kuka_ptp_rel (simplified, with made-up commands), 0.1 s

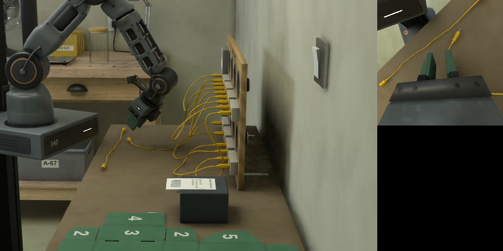R joints -25 35 116 24 65 15, 311 196 84, -62 12 -78, 13 99 5, 23. Torso joints 504. Base. Camera 1282 -1488 568, -41 88 -25, 91 42 1

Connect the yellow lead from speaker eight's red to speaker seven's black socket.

PTP_REL {A1 2.68, A2 1.36, A3 0.82, A4 6.00, A5 1.42, A6 0.65}
